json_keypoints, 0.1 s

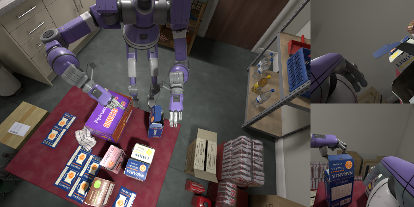R 541 -166 221, -6 48 -88, 81 54 24, 54, tips 15 -1 124, 15 94 125, 7 43 75, -10 40 66. L 648 103 176, 59 3 -81, -79 25 -57, 40, tips 15 -20 124, 24 -75 125, 6 -74 125, -10 -40 66. Base. Camera 930 -70 877, -49 11 -87, 12 99 7
{"right": {"points": [548.7, -223.2, 326.5, 511.3, -185.7, 212.6, 571.5, -145.9, 230.2], "thumb": [15.3, -0.9, 123.9], "index": [15.0, 93.7, 125.2], "middle": [6.6, 43.1, 74.6], "ring": [-9.9, 40.2, 65.7]}, "left": {"points": [577.0, 98.4, 273.0, 624.5, 109.9, 159.4, 671.5, 95.1, 193.3], "thumb": [14.9, -19.6, 124.2], "index": [23.8, -74.5, 125.0], "middle": [6.0, -74.3, 125.1], "ring": [-10.0, -40.0, 65.6]}, "base": [0.0, 0.0, 0.000]}

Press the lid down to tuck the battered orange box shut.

{"right": {"points": [552.0, -207.7, 321.2, 525.9, -168.8, 206.0, 573.9, -129.6, 226.9], "thumb": [15.4, 8.1, 123.9], "index": [15.0, 85.7, 125.2], "middle": [6.6, 43.1, 74.7], "ring": [-9.9, 40.2, 65.8]}, "left": {"points": [577.0, 98.4, 273.0, 624.4, 110.0, 159.4, 671.6, 95.2, 193.4], "thumb": [15.0, -19.1, 124.3], "middle": [6.0, -74.1, 125.0], "ring": [-10.0, -40.7, 65.1]}, "base": [0.1, 0.0, 0.000]}
